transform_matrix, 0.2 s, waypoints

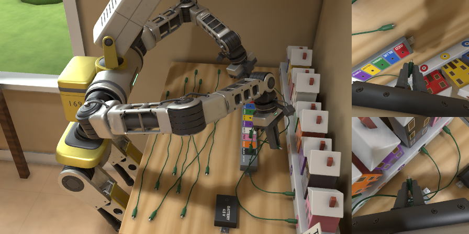R 573 -120 131, 29 -18 -94, -51 -86 1, 11. L 502 252 107, 43 11 -90, 59 72 37, 11. Base. Camera 417 -1077 951, -12 78 -61, 99 14 -2
right matrix: 0.810 -0.509 0.291 0.573 -0.477 -0.861 -0.178 -0.120 0.341 0.005 -0.940 0.131; gripper: 0.011
left matrix: -0.688 0.588 0.425 0.502 0.684 0.722 0.108 0.252 -0.243 0.365 -0.899 0.107; gripper: 0.011
base: 0.000 0.000 0.000

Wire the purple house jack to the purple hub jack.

right matrix: 0.869 -0.385 0.312 0.577 -0.360 -0.923 -0.137 -0.127 0.341 0.006 -0.940 0.135; gripper: 0.005
left matrix: -0.734 0.427 0.527 0.481 0.526 0.849 0.044 0.197 -0.429 0.310 -0.849 0.106; gripper: 0.000
